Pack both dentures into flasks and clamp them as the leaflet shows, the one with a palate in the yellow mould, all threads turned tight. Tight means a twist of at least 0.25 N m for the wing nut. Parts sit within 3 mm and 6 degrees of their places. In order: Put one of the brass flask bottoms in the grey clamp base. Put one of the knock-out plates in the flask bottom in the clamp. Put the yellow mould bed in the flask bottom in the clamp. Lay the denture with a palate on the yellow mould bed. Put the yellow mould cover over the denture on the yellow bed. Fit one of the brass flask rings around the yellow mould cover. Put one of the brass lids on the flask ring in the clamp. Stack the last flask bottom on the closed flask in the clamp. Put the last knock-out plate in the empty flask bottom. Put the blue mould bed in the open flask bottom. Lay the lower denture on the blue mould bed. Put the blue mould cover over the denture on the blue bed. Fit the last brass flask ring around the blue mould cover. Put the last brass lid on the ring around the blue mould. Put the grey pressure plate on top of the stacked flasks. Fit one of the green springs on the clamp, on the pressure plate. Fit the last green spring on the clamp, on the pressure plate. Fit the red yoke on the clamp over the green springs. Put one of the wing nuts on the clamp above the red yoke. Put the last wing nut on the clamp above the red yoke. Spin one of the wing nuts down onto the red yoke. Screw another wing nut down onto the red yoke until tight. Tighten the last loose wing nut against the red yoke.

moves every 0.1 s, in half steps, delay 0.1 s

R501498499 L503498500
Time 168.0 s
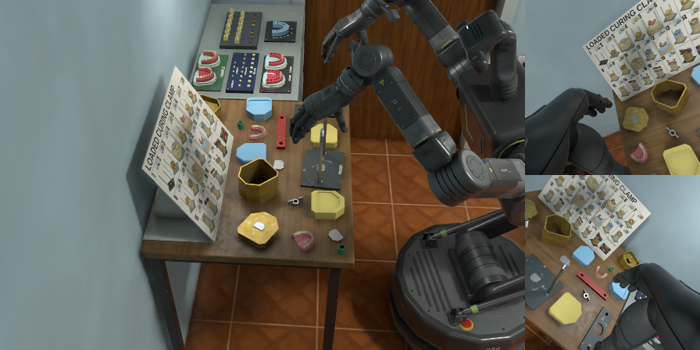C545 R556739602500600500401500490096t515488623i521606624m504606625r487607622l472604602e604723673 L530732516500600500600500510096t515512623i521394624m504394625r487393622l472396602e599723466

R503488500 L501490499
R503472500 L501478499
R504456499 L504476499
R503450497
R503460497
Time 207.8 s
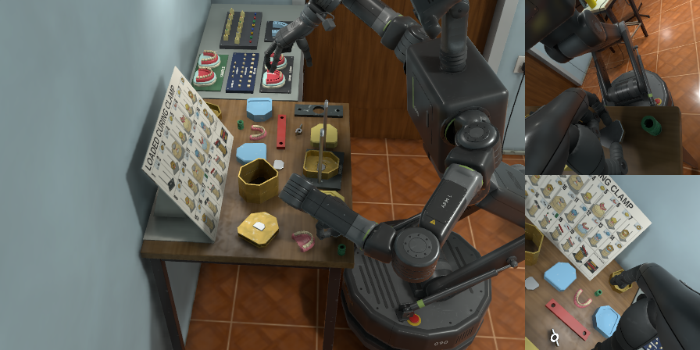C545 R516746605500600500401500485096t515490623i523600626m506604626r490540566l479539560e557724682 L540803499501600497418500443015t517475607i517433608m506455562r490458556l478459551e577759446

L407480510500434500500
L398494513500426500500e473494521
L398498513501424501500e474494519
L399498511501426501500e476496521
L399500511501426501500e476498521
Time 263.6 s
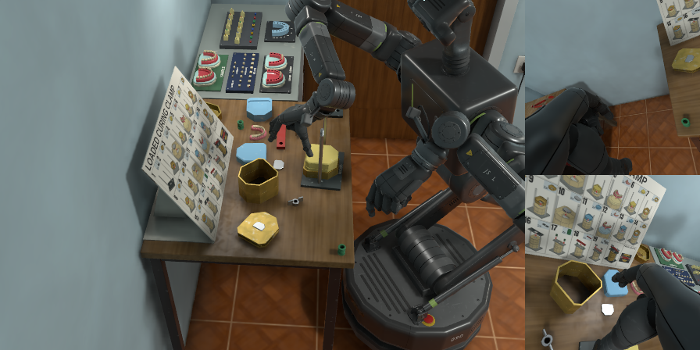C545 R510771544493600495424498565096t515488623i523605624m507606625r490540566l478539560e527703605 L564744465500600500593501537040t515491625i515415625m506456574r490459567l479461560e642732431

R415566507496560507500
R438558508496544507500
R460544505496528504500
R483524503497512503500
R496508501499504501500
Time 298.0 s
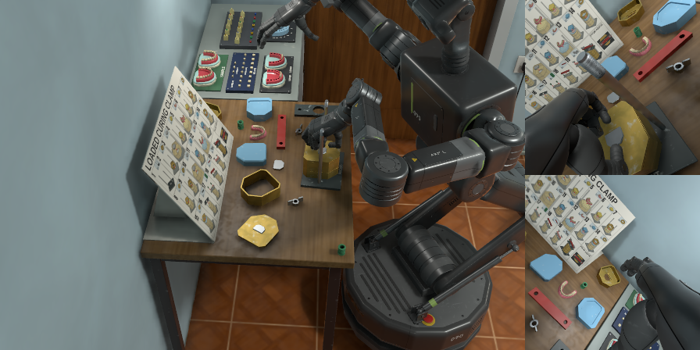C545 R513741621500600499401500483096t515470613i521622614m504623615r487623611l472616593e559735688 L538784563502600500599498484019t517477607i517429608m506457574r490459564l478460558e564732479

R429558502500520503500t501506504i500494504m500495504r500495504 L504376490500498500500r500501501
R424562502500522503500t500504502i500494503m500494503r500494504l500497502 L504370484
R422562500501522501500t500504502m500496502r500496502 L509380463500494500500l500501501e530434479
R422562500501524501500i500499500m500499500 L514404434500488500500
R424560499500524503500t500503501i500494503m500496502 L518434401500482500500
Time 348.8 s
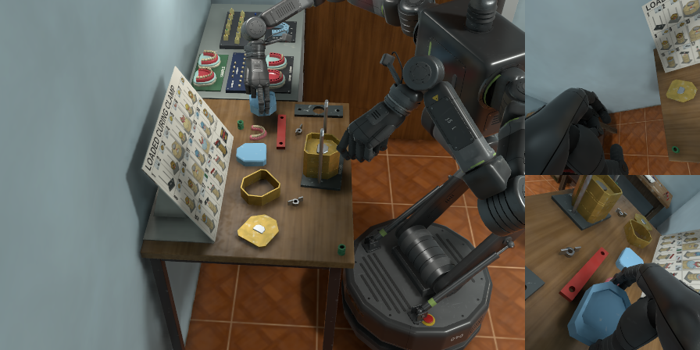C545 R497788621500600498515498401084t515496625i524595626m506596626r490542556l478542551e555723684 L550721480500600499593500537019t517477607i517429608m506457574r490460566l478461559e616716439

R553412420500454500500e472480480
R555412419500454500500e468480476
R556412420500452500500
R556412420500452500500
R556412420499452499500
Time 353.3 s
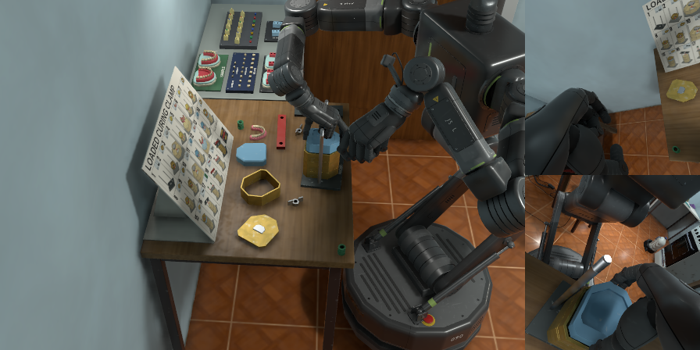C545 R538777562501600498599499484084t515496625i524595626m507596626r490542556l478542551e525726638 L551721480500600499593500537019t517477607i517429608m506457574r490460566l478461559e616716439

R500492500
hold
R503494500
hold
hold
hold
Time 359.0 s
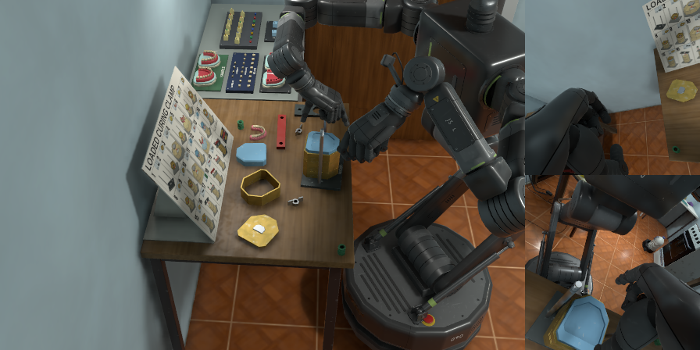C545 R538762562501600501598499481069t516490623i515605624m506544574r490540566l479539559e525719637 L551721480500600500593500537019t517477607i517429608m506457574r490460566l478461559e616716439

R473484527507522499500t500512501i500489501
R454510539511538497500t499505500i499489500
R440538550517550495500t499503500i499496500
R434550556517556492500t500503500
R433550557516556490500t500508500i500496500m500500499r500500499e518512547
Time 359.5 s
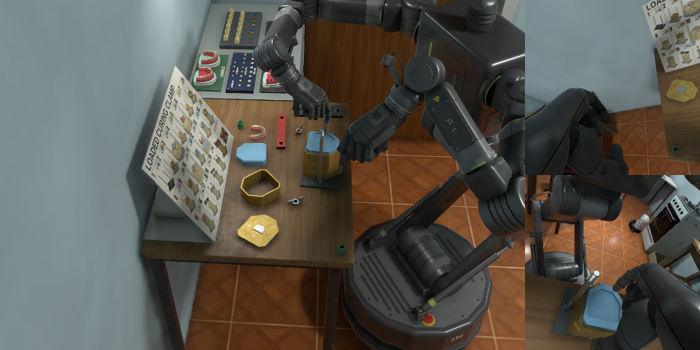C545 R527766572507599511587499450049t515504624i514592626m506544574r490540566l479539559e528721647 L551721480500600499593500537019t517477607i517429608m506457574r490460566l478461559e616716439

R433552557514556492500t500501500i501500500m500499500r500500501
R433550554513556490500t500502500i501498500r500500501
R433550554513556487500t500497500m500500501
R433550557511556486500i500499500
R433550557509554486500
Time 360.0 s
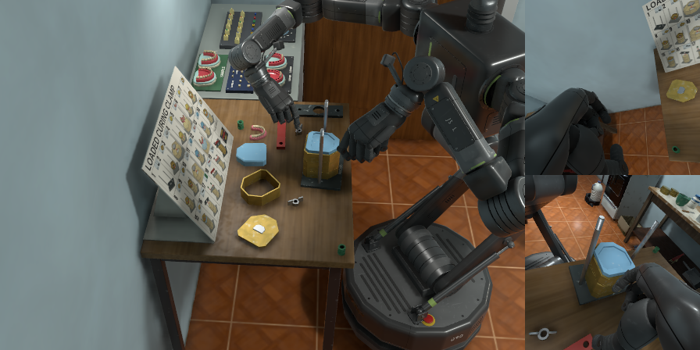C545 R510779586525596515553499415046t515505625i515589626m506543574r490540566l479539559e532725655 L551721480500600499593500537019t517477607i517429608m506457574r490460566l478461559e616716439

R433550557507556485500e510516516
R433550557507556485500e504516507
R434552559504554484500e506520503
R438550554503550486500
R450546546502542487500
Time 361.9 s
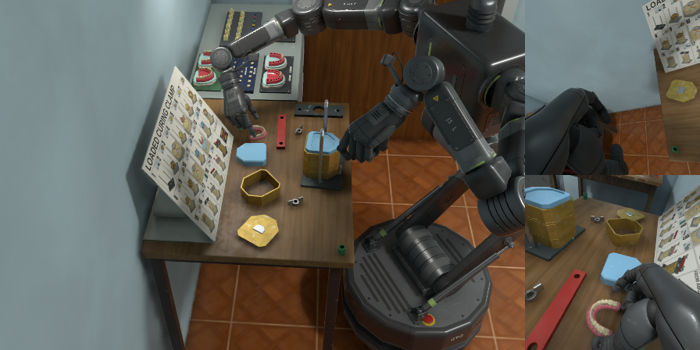C545 R489803604548588497493500400046t515505624i515589626m506544575r490540566l479539559e533736653 L551721480500600499593500537019t517477607i517429608m506457574r490460566l478461559e616716439

R501512499t500511500i500489500
Rt500511500i500489500
Rt500501500i500499500
Rt500503500i500496500m500500498r500500498l500500499
Rt501508499i501492499m500500497r500500497l500500497
Rt501510499i501490499m500500497l501500497
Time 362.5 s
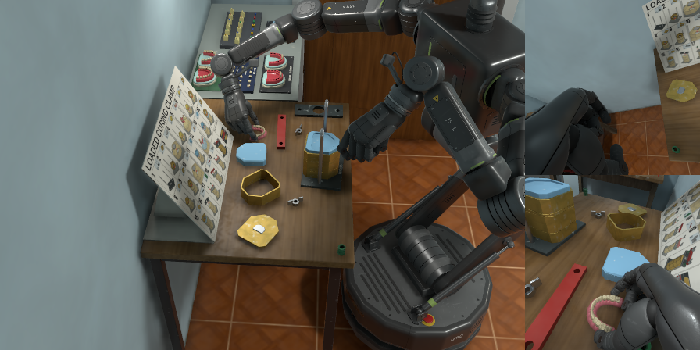C545 R489805604547588496493500400034t515513625i515580626m506544573r490540565l479539559e533737653 L551721480500600499593500537019t517477607i517429608m506457574r490460566l478461559e616716439

Rt501513498i501488498m500500497r500500497
Rm501500497r500500497l501501497
Ri500488499m501500497
Rt500512499i501488499m500500497r500500497l500500498
Rm500500497r500500497l500500498
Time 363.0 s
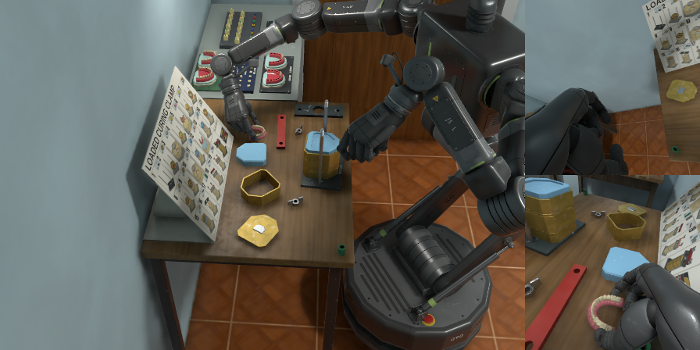C545 R489804604547588496493500400032t515514624i515580626m507544568r491540561l479540554e533737653 L550721480500600499593500537019t517477607i517429608m506457574r490460566l478461559e616716439

hold
R501496499m500500497r499501497l500501498
R501492499
R503482497
R507470496m500501498r500501499l500501499
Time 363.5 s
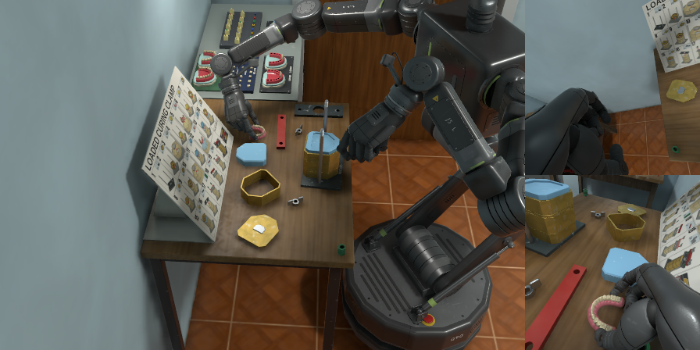C545 R489803603548588496493500400032t515514624i515580626m506544564r490541557l479540552e533737653 L550721480500600499593500537019t517477607i517429608m506457574r490460566l478461559e616716439

R517458486
R534448472500502500500e512468538
R553438457r500502499l500501500
R567432443500504500500
R576428434499504499500
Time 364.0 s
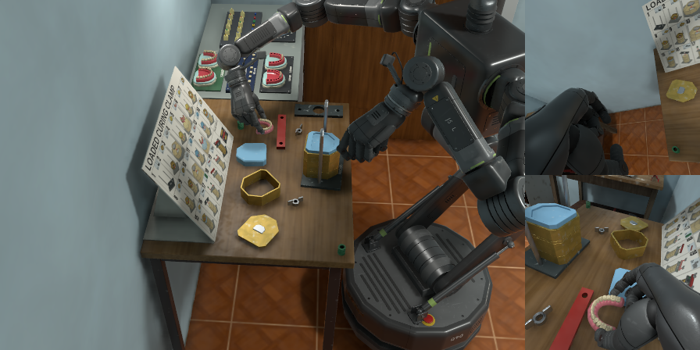C545 R498791595547588496491500400032t515514624i515580626m506545563r490543556l478542551e536730663 L550721480500600499593500537019t517477607i517429608m506457574r490460566l478461559e616716439

R579426432499504499500
R579428432e510468521
R579430432499504499500
R582442429500504497500
R586460425500504497500
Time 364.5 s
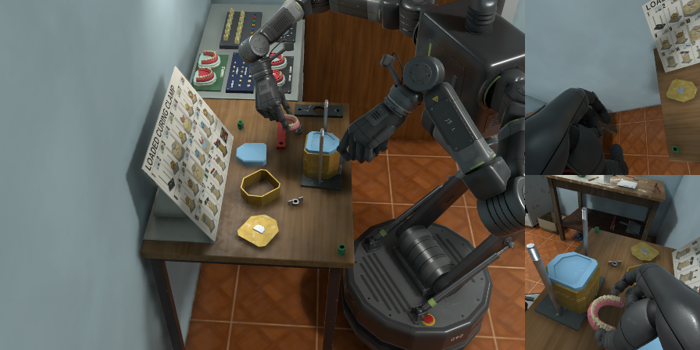C545 R518774578548588494488500401032t515514624i515580626m506545563r490543556l478542551e539723668 L550721480500600499593500537019t517477607i517429608m506457574r490460566l478461559e616716439

R584482426499504499500
R579498435499504499500
R561510448e488498481
R543516464
R523516480
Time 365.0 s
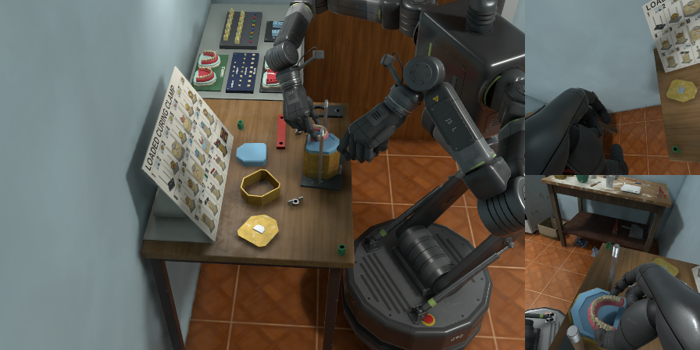C545 R535773563548587493486500401032t515514624i515580626m506545563r490543556l478542551e536722664 L551721480500600499593500536019t517477607i517429608m506457574r490460566l478461559e616716439

hold
R503502500
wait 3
R501498501500502500500
R501502501500504497500
R501506501499506496500
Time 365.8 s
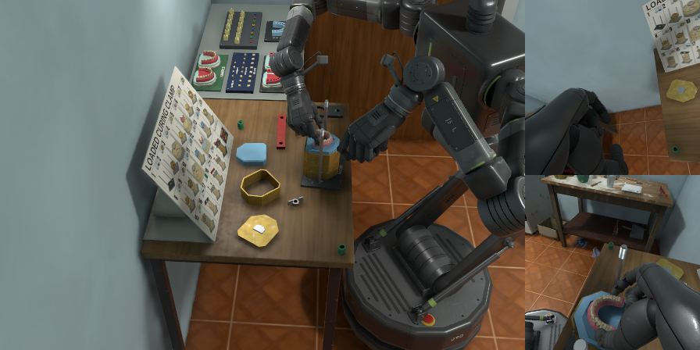C545 R536775562549587493485500401032t515514624i515580626m506545563r490543556l478542551e536723663 L550721480500600499593500537019t517477607i517429608m506457574r490460566l478461559e616716439

R501508501499506496500
R501508501
R501506501
R501506501
hold
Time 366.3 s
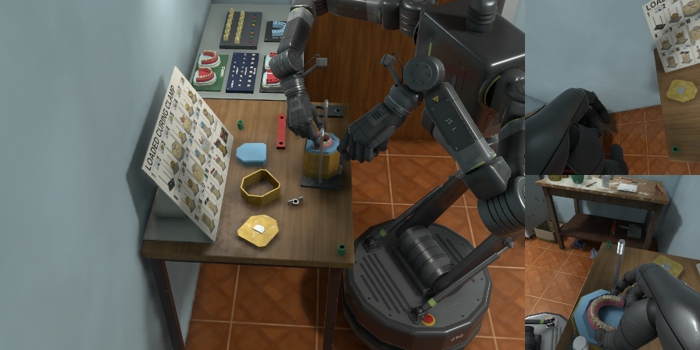C545 R536777562551586491482500402032t515514624i515580626m506545563r490543556l478542551e536724664 L550721480500600499593500537019t517477607i517429608m506457574r490460566l478461559e616716439

hold
hold
Rt501509499i500491499
Rt500503500i500497500
Rt500499500i500501500
Rt500499500
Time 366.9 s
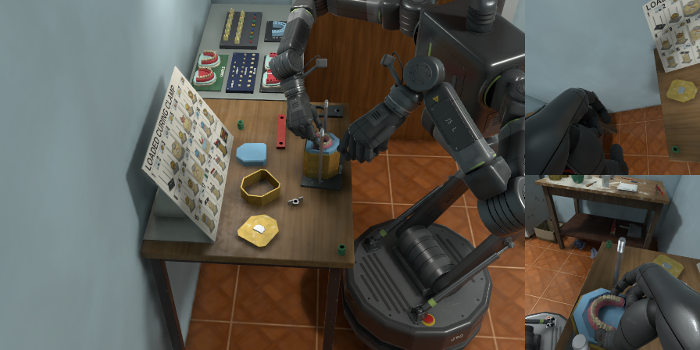C545 R536778562550586491482500402034t515514625i515581626m506545563r490543556l478542551e536724664 L550721480500600499593500537019t517477607i517429608m506457574r490460566l478461559e616716439

Rt500498500i500502500
Rt500497500i500502500
Rt500495500i500504500
Rt500494500
Ri501501500
Rt500499500
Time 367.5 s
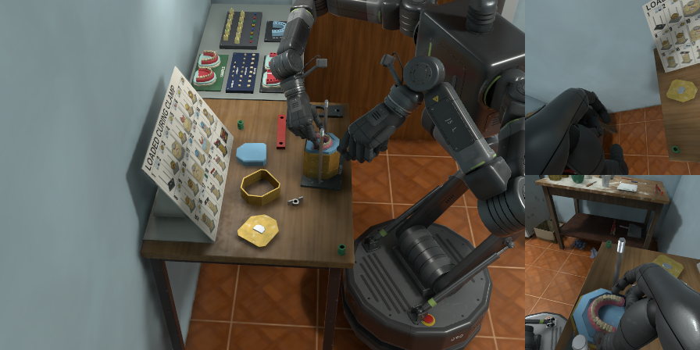C545 R536778562550586491482500402041t515509624i515586626m506545563r490543556l478542551e536724664 L551721480500600499593500537019t517477607i517429608m506457574r490460566l478461559e616716439

R501494499i500499500m500499504r500498504l501498502
R501468499m500499506r500499503l500499503
R503438500m500500506r500498507l501498505
R501406501m500500506r500500504l500499504
R501390501m500500505r500500504e501456504
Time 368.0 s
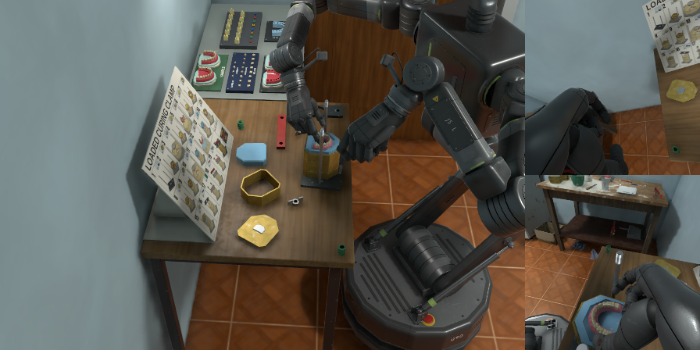C545 R536767562550586491482500402041t515508624i515585626m506544570r490541562l479540556e537721665 L550721480500600499593500537019t517477607i517429608m506457574r490460566l478461559e616716439

R501390501m500499504r500500502l500500502e500454500
R503404500r500500502e499464499
R503442500m500500501l500500502e499482499
R503474500r500499501e500490500
Rr500499501
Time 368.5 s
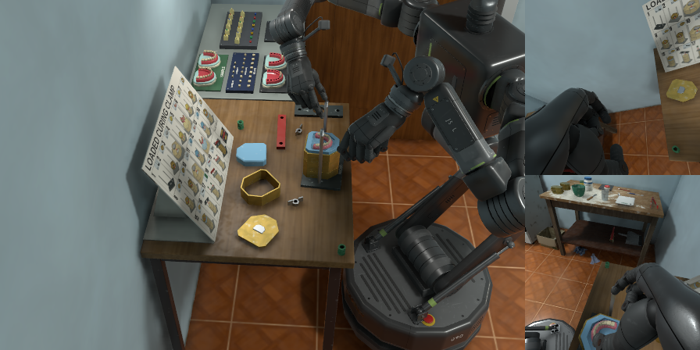C545 R536748562550586491482500402040t515508624i515585626m506543574r490541565l478540559e537713665 L551721480500600499593500537019t517477607i517429608m506457574r490460566l478461559e616716439

Rr500499501
Rl501499501
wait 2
Rt500498500i500504500m500500504
Rt500492501i503510501m499504523
Rt500485500i506516500m498527543
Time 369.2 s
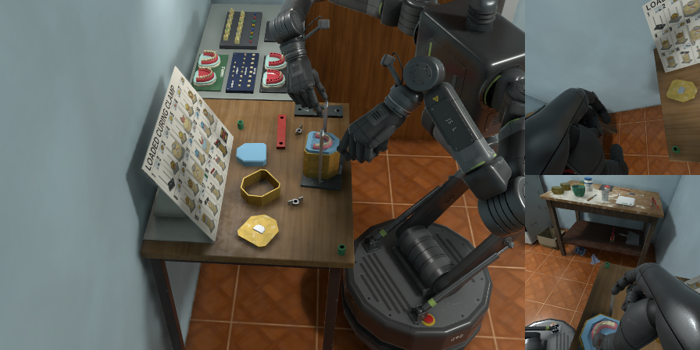C545 R536748562550586491482500402042t515507625i515587626m506543577r490540566l479539560e537713665 L550721480500600499593500537019t517477607i517429608m506457574r490460566l478461559e616716439

Rt500483498i506514499m499552544
Rt500488498i505510498m500556527
Rm502534507
Ri502503499m502517500
hold
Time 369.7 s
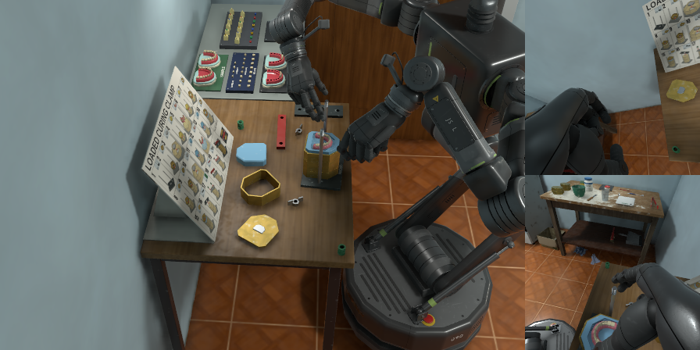C545 R536748562550586491482500402096t515488623i523605625m506601625r490540566l479539560e537713665 L551721480500600499593500537019t517477607i517429608m506457574r490460566l478461559e616716439

R499498501500496500500i501500500m500503500
R482504504500480506500
R463512508500460511500i500499500
R448530512500444517500
R439544515498434521500
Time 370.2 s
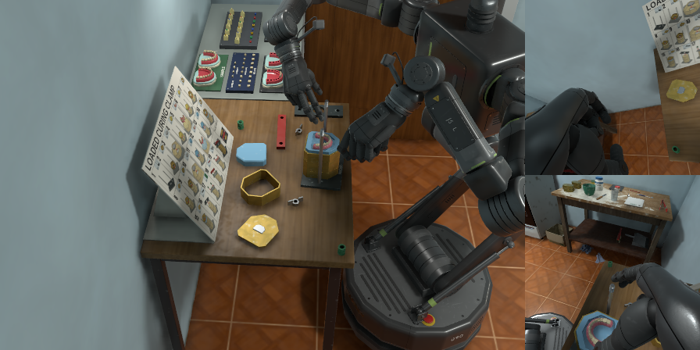C545 R531750564547588499500499400096t515488623i524605625m506605625r490540566l479539560e533715658 L551721480500600499593501537019t517477607i517429608m506457574r490460566l478461559e616716439

R438558519494430523500
R438566519491428523500e473522435
R439570520490428521500
R437570522488428520500
R437570522487430518500
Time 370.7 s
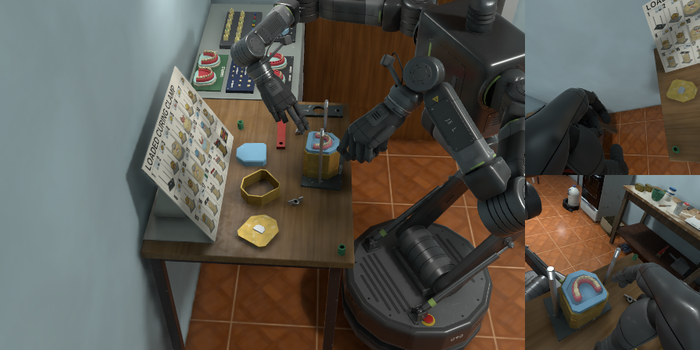C545 R514766569525596516557499418096t515488623i524605624m506605625r490540566l479539560e526722642 L550721480500600499593500537019t517477607i517429608m506457574r490460566l478461559e616716439

R437572525483430517500
R437570525481428515500e491522436
R435570525479428512500e492520429
R435570525479430510500e494520419
R436570523480432508500
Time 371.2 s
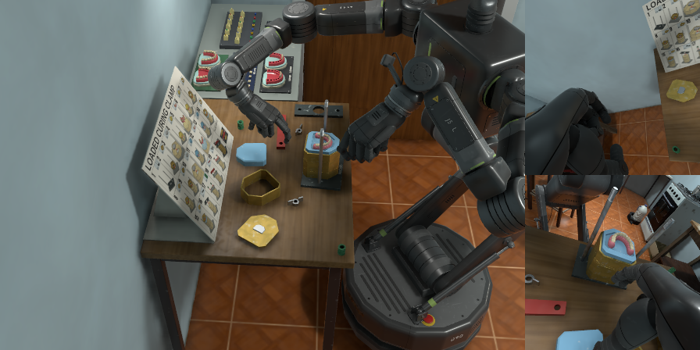C545 R497785574506599509594498465096t515488623i524605624m506605625r490540566l479539560e524728624 L551721480500600499593500537019t517477607i517429608m506457574r490460566l478461559e616716439

R452562519486446505500
R469550514490464504500
R484530507494482503500
hold
hold
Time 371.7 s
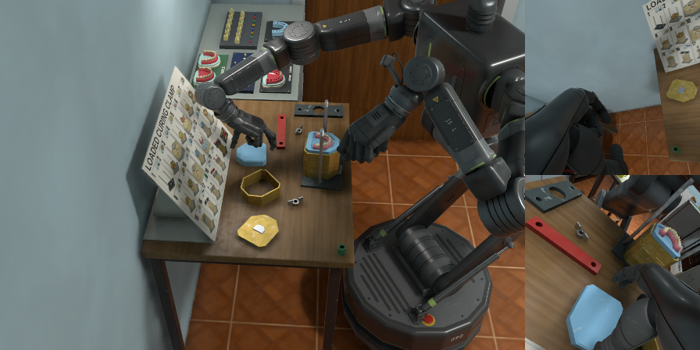C545 R487798577502600500600498499096t515488623i524605624m506605625r490540566l479539560e525733611 L551721480500600499593500537019t517477607i517429608m506457574r490460566l478461559e616716439

hold
hold
R501524504
R501544504t500502501i500494501m500497500
R503538503t500508501i500488501m500491500
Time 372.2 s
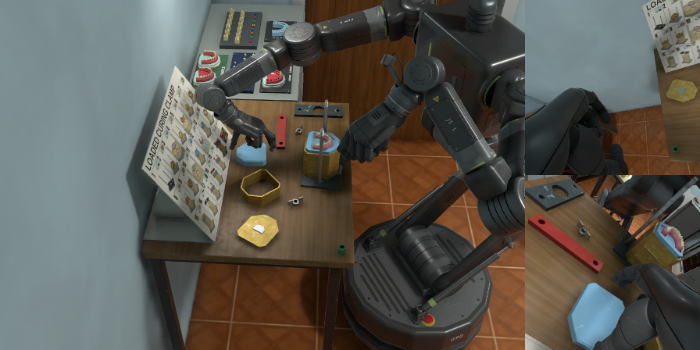C545 R487801577501600500600499499096t515488623i524604624m506605625r490540566l479539560e525735609 L551721480500600499593500537019t517477607i517429608m506457574r490460566l478461559e616716439

R501514501t500511501i500487501m500488500
Rt500507501i500495500m500489500
Rt500499500i500501500m500495500
Rt500509502i500496501m500498500
Rt501522502i499490501m500494500r500501498l500500498
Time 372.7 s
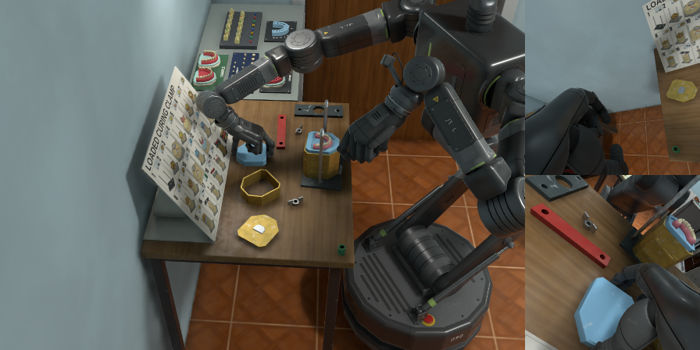C545 R487804577501600500600499499088t515492624i524596625m506595625r490540566l479539560e526736608 L551721480500600499593500537019t517477607i517429608m506457574r490460566l478461559e616716439

Rt501534501i499485501m500488500r500500497l501500497
Rt501534500i499483500m500485499
Rt501532500r500500497l501501497
Rr500500497
Rl500500498
Rr500500497l500500498
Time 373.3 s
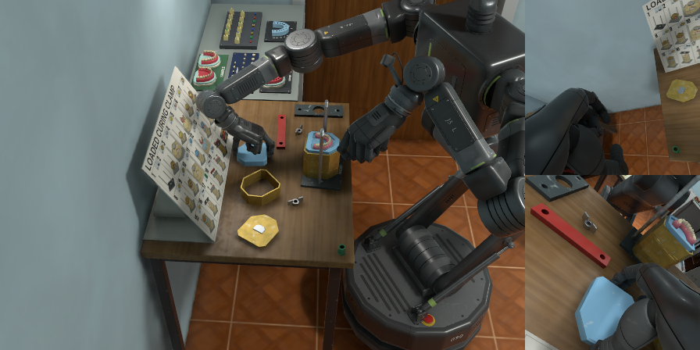C545 R487804577501600500600499499083t515497624i524595625m506595625r491540561l479540555e526736608 L551721480500600499593500537019t517477607i517429608m506457574r490460566l478461559e616716439

hold
Rr500501497l500501498
hold
hold
Rr499501499l500501499
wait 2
R503494503r500501499l500501499
R503488503
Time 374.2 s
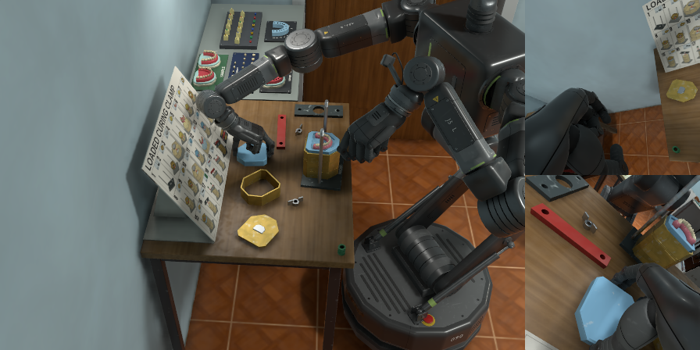C545 R487804578501600500600499499083t515497624i524595625m506595625r490542557l478541552e526736608 L551721480500600499593500537019t517477607i517429608m506457574r490460566l478461559e616716439

R503474503
R507460499
R527442493
R548428486e491466573
R568412481e493460576
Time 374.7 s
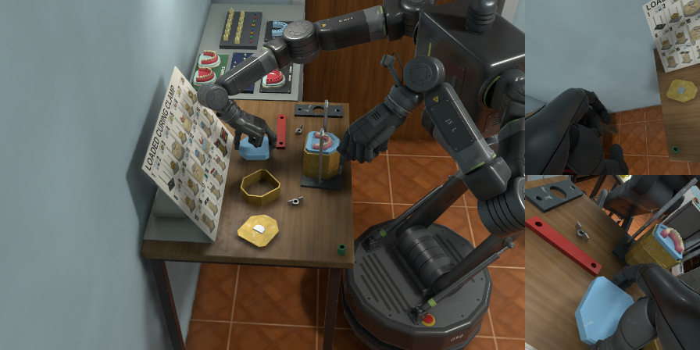C545 R491793576501600500600499499083t515497624i524595625m506595625r490542556l478542551e524731619 L550721480500600500593500537019t517477607i517429608m506457574r490460566l478461559e616716439

R579406478499502499500e498460566
R578410480499510499500e501466558
R568420481500524497500
R551440487500546497500
R537456489499564499500
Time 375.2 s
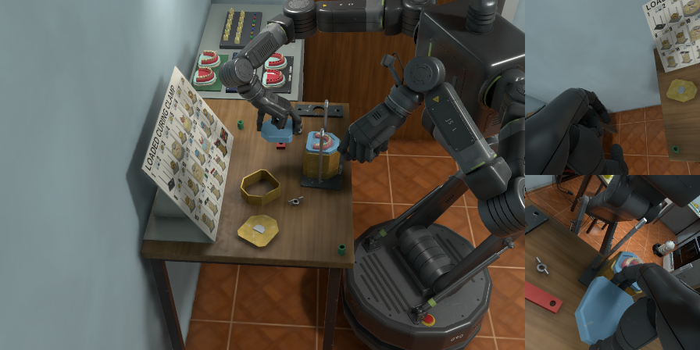C545 R508773571501600500599499483083t515497624i524595625m506595625r490542556l478542551e524723635 L551721480500600500593500537019t517477607i517429608m506457574r490460566l478461559e616716439

R527468493499576499500e517492572
R526470495499578499500e522488574
R526468495499578499500e525486571
R527468493500578500500e529488570
R526468492500578500500e530482565
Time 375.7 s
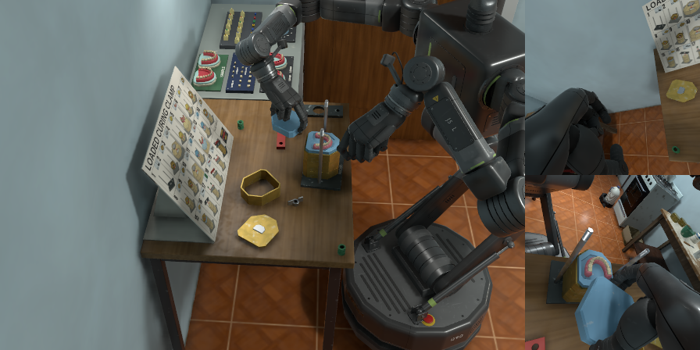C545 R515766570500600500568499426083t515497624i524595625m506595625r490542556l478542551e530721653 L551721480500600499593500536019t517477607i517429608m506457574r490460566l478461559e616716439

R526468492499578499500e530478560
R527470493499578499500
R527470493500578500500
R527468493500578500500
R527468493499578499500
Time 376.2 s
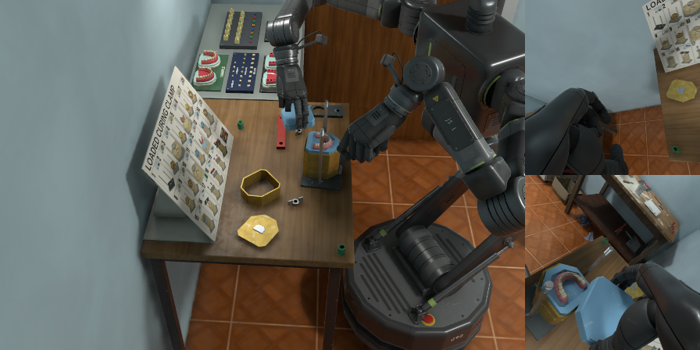C545 R521759568500600500507500400083t515497624i524595625m506595625r490542556l478542551e537715666 L551721480500600499593500537019t517477607i517429608m506457574r490460566l478461559e616716439

R528468492499578499500
R526468492500576500500
R526468492500578500500e492468483
R526470492500578500500e483464472
R526468492499578499500
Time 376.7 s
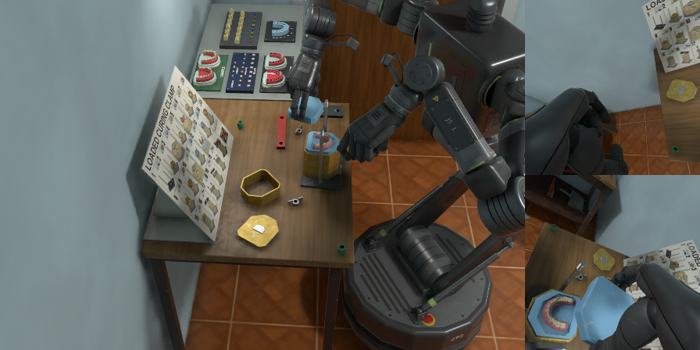C545 R527752566499600499443499418083t515497624i524595625m506595625r490542556l478542551e537708665 L551721480500600499593500537019t517477607i517429608m506457574r490460566l478461559e616716439

R526468492499578499500
R526470492501578499500
R527470490501580499500
R527478490500580500500e470446395
R527496490500578500500e480440394
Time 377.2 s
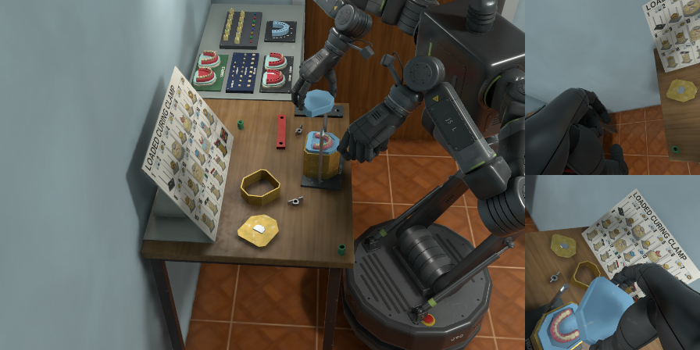C545 R533745564499600499404499471083t515497624i524595625m506595625r490542556l478542551e529697646 L550721480500600499593500537019t517477607i517429608m506457574r490460566l478461559e616716439

R524542493501568499500e489448399
R518586496501556499500e488478405
R514606500501542499500e481520423
R508598500500528500500e480546442
R507576502500514500500e486542460
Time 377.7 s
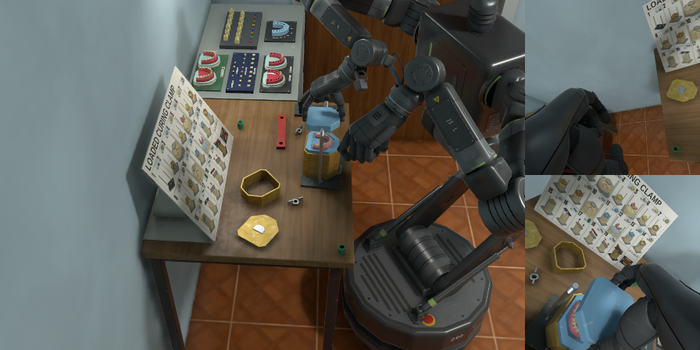C545 R537764562499600500401499515083t515497624i524595625m506595625r490542556l478542551e526696625 L551721480500600500593500537019t517477607i517429608m506457574r490460566l478461559e616716439

R504552501
R503524503
hold
Rt502530500i499482501
R501498501
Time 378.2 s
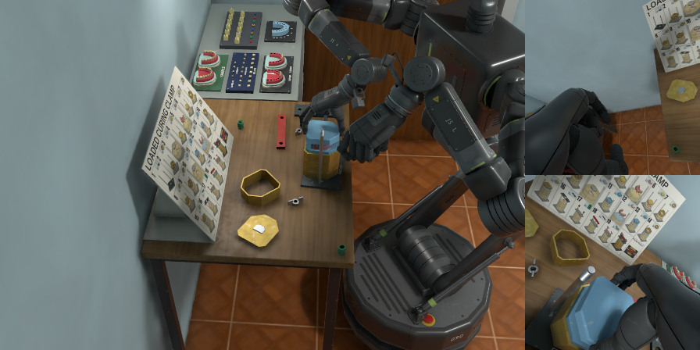C545 R538771562499600500401499517083t515496624i524595625m506595625r490542556l478542551e524700622 L551721480500600499593500537019t517477607i517429608m506457574r490460566l478461559e616716439

hold
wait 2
R501500501
R503504500
R503508500501500501500
R503508500
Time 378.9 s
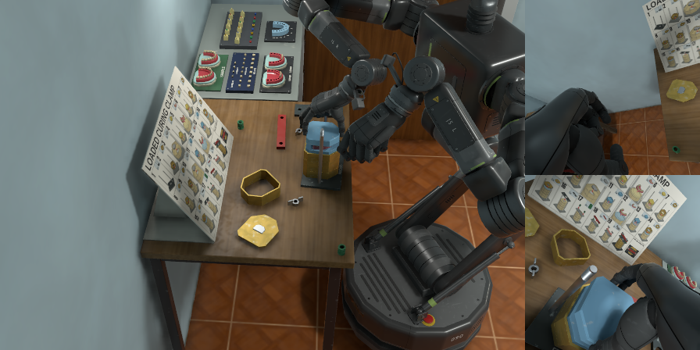C545 R538772562499600500401499517083t515496624i524595625m506595625r490542556l478542551e524700621 L551721480500600500593500537019t517477607i517429608m506457574r490460566l478461559e616716439

R501508501
R501510501
R503510503
R503510503
R503508503
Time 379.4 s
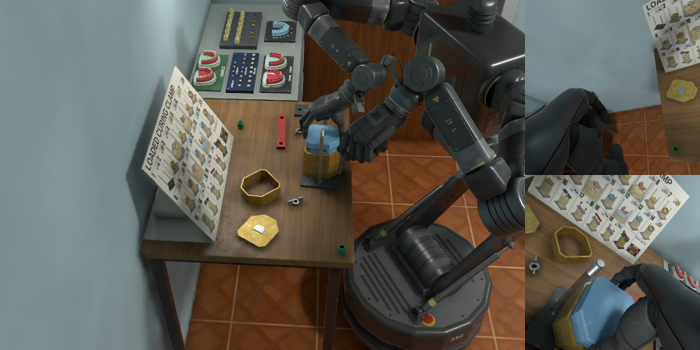C545 R538775562499600501401499517083t515496624i524595625m506595625r490542556l478542551e524702620 L551721480500600500593500537019t517477607i517429608m506457574r490460566l478461559e616716439

R501508501
R501504501
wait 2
Rt500515502i499491501m500492500
Rt499500500i500500501m500499500
Rt500499500i500501500m500501500
Rt500499500i500502500m500502500
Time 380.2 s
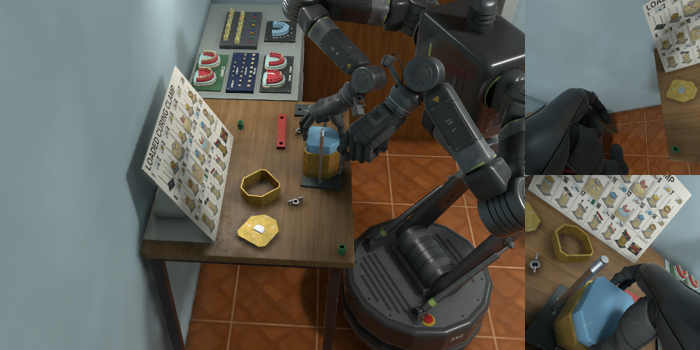C545 R538776562499600501401499517088t515493624i524597625m506597625r490542556l478542551e524703620 L551721480500600500593500537019t517477607i517429608m506457574r490460566l478461559e616716439

Rt500499500i500502499m500502500
Rt500499500i500503500m500503500
Rt500495499i500506500m500507500r500500503l501498502
Rt500496499m500506500r500499504l500499502
Rt500498500i499503500r500497504l501498506
Rr500499505l500500504
Rr500499505l500499502
